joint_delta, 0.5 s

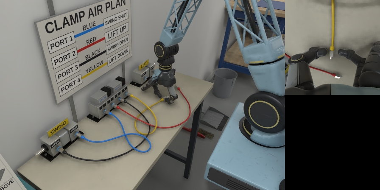R joints 17 27 -2 130 1 23 -1, 522 -155 6, 0 -1 -100, 95 -31 0, 30, tips 0 -27 158, 30 123 159, 0 26 160, -30 125 157. Torso joints 474. Camera 90 716 726, 44 -68 -58, -84 -54 0

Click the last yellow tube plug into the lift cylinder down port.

R500500500500500500500484t500506500i500503498m500490500r500500500
